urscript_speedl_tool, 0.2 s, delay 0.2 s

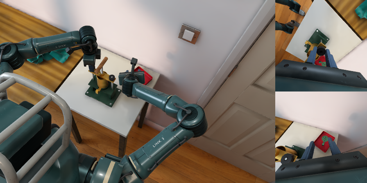R 59 932 634, 10 64 76, 98 -18 2, 46. L -137 925 653, 0 100 0, 1 0 100, 28. Base. Camera 1138, 7 87 49, 100 -9 0

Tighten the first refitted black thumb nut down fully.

speedl(in_tool([0.000, 0.000, 0.000, 0.00, 0.00, 0.00]), a=5) # right
rq_move(149) # right
speedl(in_tool([0.000, 0.000, 0.026, 0.00, 0.00, 0.00]), a=5) # left
rq_move(252) # left
set_base([0.000, 0.000, 0.00])
